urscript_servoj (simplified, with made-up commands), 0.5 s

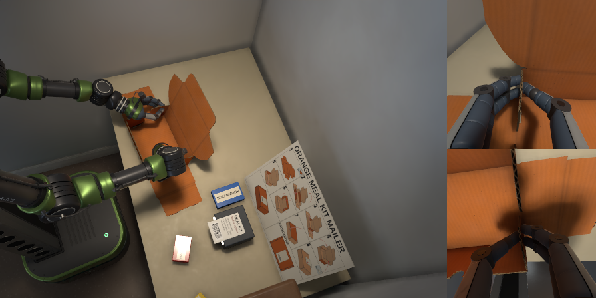R joints -4 9 69 40 -83 89, 476 -122 832, -11 -1 -99, 1 -100 1, 0, tips 0 -8 144, 12 6 146, -12 8 146. L joints -7 -5 69 87 -34 8, 559 113 845, 85 0 -53, 0 -100 1, 0, tips 0 6 144, 12 -7 146, -12 -7 146. Torso joints 786. Base. Camera 385 -585 2106, 24 33 -91, 91 -41 10
right: servoj([-0.0703, 0.1528, 1.2084, 0.7016, -1.4567, 1.5516])
right: rq_move(255)
right: set_thumb([0.000, -0.008, 0.144])
right: set_index([0.012, 0.006, 0.146])
right: set_middle([-0.012, 0.008, 0.146])
left: servoj([-0.1274, -0.0959, 1.1995, 1.5222, -0.5924, 0.1473])
left: rq_move(255)
left: set_thumb([0.000, 0.006, 0.144])
left: set_index([0.012, -0.007, 0.146])
left: set_middle([-0.012, -0.007, 0.146])
set_torso([0.786])
set_base([0.000, 0.000, 0.0000])

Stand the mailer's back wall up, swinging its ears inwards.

right: servoj([-0.0713, 0.1534, 1.2021, 0.7084, -1.4499, 1.5443])
right: set_thumb([0.000, 0.004, 0.139])
right: set_index([0.012, -0.002, 0.142])
right: set_middle([-0.012, -0.005, 0.140])
left: servoj([-0.1400, -0.0991, 1.0925, 1.8773, -0.5968, -0.2920])
left: set_thumb([0.000, -0.021, 0.125])
left: set_index([0.012, 0.016, 0.132])
left: set_middle([-0.012, 0.017, 0.133])
set_base([0.000, 0.000, 0.0001])
